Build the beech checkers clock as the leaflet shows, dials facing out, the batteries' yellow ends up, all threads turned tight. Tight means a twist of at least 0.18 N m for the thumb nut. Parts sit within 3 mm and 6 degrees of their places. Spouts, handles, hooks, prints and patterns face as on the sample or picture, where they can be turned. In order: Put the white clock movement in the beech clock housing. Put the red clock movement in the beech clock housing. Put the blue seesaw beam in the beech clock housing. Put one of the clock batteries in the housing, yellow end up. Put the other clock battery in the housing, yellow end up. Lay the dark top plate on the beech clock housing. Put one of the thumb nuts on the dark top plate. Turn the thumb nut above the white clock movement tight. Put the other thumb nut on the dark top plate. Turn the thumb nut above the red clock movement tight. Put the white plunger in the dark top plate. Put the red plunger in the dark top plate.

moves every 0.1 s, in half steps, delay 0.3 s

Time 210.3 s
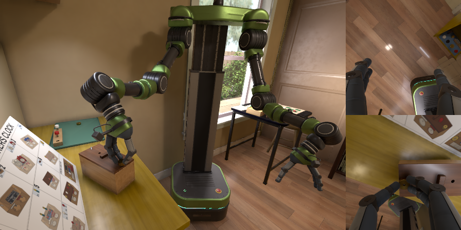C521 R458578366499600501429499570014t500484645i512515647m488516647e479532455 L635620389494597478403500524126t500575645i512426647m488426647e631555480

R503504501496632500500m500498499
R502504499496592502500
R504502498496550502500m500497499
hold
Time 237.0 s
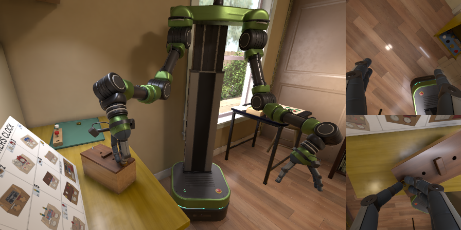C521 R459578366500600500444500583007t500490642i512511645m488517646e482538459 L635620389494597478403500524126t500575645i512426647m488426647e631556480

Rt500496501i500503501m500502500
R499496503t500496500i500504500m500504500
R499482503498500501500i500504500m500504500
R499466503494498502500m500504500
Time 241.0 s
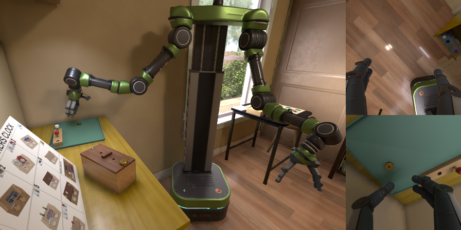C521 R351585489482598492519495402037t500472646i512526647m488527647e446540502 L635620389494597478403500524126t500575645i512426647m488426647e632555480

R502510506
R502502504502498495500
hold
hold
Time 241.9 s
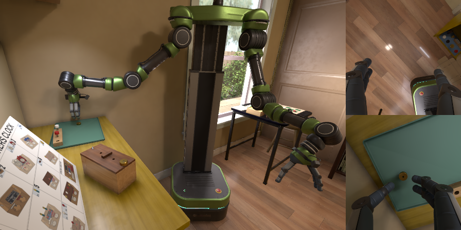C521 R352590494501600498527498404037t500472646i512526647m488527647e439533502 L635620389494597478403500524126t500575645i512426647m488426647e632555480

R503546503
R503534503
R502518504
hold
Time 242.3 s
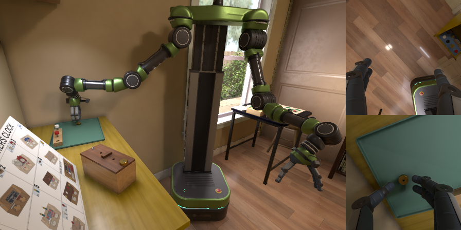C521 R352598494501600498527498404037t500472646i512526647m488527647e439532502 L635620389494597478403500524126t500575645i512426647m488426647e632555480

R501500502
hold
hold
hold
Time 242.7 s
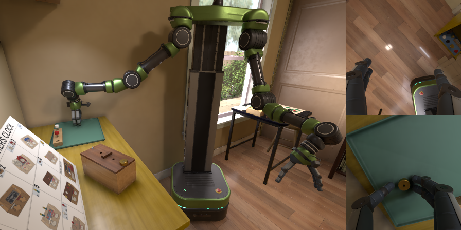C521 R352601494500600498527498404037t500472646i512526647m488527647e439532502 L635620389494597478403500524126t500575645i512426647m488426647e632555480

hold
R503500501
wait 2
Rt500504500i500495500m500496500
Rt500505500m500495500
Rt500505500i500494500m500495500
Rt500505500i500494500m500495500
Rt500505500i500494500m500495500
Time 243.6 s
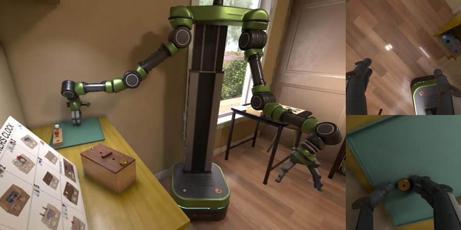C521 R352602494500600498527498404030t500475645i512522647m488523647e439532502 L635620389494597478403500524126t500575645i512426647m488426647e632555480

Rt500505500i500494500m500495500
Rt500505500i500494500m500495500
Rt500502500i500494500m500495500
Rt500502499i500498499m500498499
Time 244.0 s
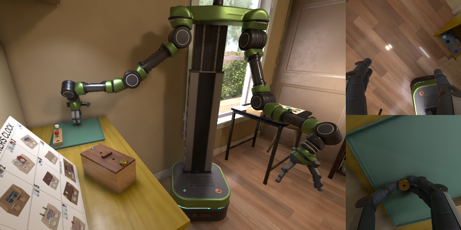C521 R352602494500600498527498404021t500480645i512517647m488519647e439532502 L635620389494597478403500524126t500575645i512426647m488426647e632555480

Rt500507497i500496497m500496498
Rt500511496i500493497m500493497
Rt500511496i500492497
hold
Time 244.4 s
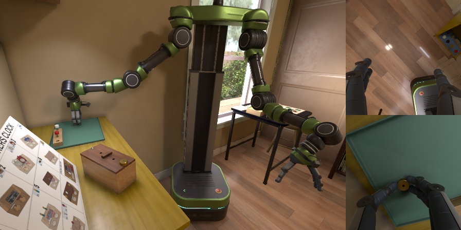C521 R352602494500600498527498404019t500480645i512515647m488517647e439532502 L635620389494597478403500524126t500575645i512426647m488426647e632555480

Rm500492497
hold
hold
hold
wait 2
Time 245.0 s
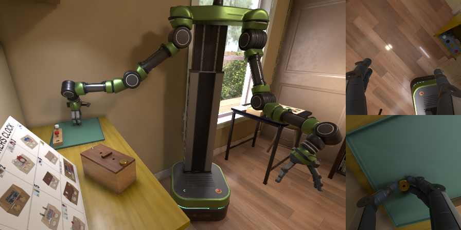C521 R352602494501600498527498404017t500482645i512514646m488516646e439532502 L635620389494597478403500524126t500575645i512426647m488426647e632555480

R501476502499500503500
R504456498498496505500
R515436485498484516500
R532428467496472526500
R551426441496460532500
R566426416498450531500
R578434398500444526500
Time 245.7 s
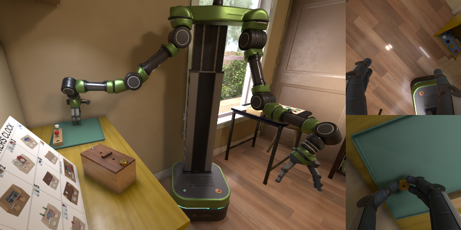C521 R354593492493600497534499406017t500482645i512514646m488516646e446540502 L635620389495597478403500524126t500575645i512426647m488426647e632555480

R583442387502442521500
R584450384503442516500
R584454384504442514500
R585458384503444512500
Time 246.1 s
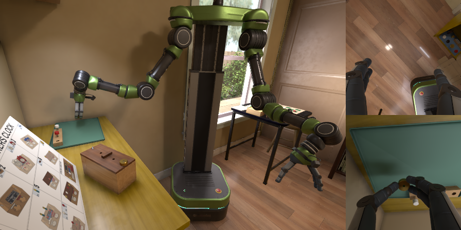C521 R364582478479597492558506419017t500482645i512514646m488516646e464552501 L635620389494597478403500524126t500575645i512426647m488426647e632555480

R585462382504444509500
R586466379503444507500
R584468380505444507500
R584472380507444506500
